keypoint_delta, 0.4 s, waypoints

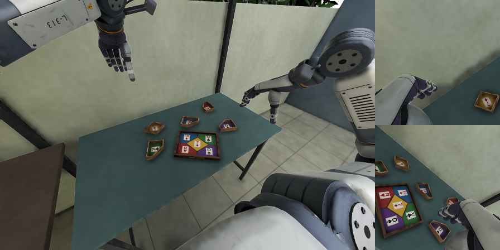R 243 253 359, 0 100 0, -54 0 84, 96, tips 15 -12 123, 21 106 124, 4 106 125, -13 107 122, -28 104 102. L -210 152 452, 0 100 0, 54 0 -84, 96, tips 15 12 123, 21 -106 124, 4 -106 125, -13 -107 122, -28 -104 102. Base. Camera 562, 0 66 75, 100 0 0

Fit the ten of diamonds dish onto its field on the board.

B500491509
